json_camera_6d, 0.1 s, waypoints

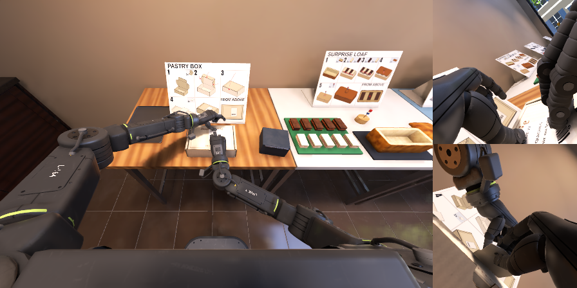R -9 -29 644, -3 -41 91, -14 -90 -41, 0, tips 13 34 104, 20 44 105, 5 43 105, -9 36 47, -19 35 43. L 15 -93 685, 62 30 73, -66 70 27, 33, tips 13 -8 104, 12 -70 105, 6 -37 62, -9 -34 55, -18 -33 50. Base. Head 0 53. Camera 586, 0 -60 -80
{"right": {"position": [-0.009, -0.029, 0.644], "rotation": [-0.990, 0.135, 0.033, -0.136, -0.901, -0.413], "gripper": 0.000, "thumb": [0.013, 0.034, 0.104], "index": [0.020, 0.044, 0.105], "middle": [0.005, 0.043, 0.105], "ring": [-0.009, 0.036, 0.047], "little": [-0.019, 0.035, 0.043]}, "left": {"position": [0.015, -0.093, 0.685], "rotation": [0.426, 0.648, -0.631, -0.660, 0.700, 0.272], "gripper": 0.033, "thumb": [0.013, -0.008, 0.104], "index": [0.012, -0.070, 0.105], "middle": [0.006, -0.037, 0.062], "ring": [-0.009, -0.034, 0.055], "little": [-0.018, -0.033, 0.050]}, "base": [0.000, 0.000, 0.000], "head": [-0.001, 0.918]}

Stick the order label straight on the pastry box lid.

{"right": {"position": [-0.010, -0.029, 0.644], "rotation": [-0.990, 0.135, 0.034, -0.137, -0.901, -0.412], "gripper": 0.000, "thumb": [0.013, 0.040, 0.103], "index": [0.019, 0.040, 0.103], "middle": [0.005, 0.040, 0.104], "ring": [-0.009, 0.036, 0.047], "little": [-0.018, 0.035, 0.043]}, "left": {"position": [0.015, -0.080, 0.682], "rotation": [0.426, 0.652, -0.627, -0.660, 0.698, 0.278], "gripper": 0.034, "thumb": [0.012, -0.008, 0.104], "index": [0.012, -0.070, 0.105], "middle": [0.006, -0.037, 0.062], "ring": [-0.009, -0.034, 0.055], "little": [-0.018, -0.033, 0.049]}, "base": [0.000, 0.000, 0.000], "head": [0.000, 0.918]}
